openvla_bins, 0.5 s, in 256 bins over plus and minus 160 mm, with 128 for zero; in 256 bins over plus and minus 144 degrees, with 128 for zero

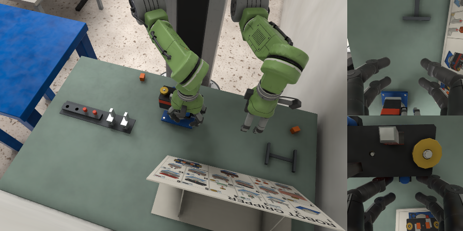R 43 4 810, 2 45 89, 96 26 -15, 36, tips 19 -26 147, 18 26 147, -18 25 147, -18 -25 147. L 238 12 738, 1 48 88, -30 84 -46, 48, tips 18 32 147, 18 -32 147, -18 -32 147, -18 32 147. Base. Camera 1603, -1 -48 -88

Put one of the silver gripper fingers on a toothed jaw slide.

106 114 109 128 132 135 97 128 124 128 128 133 128 128 133 128 128 123 128 128 128 128 128 128 128 97 128 128 128 128 128 128 128 128 128 128 128 128 128 128 128
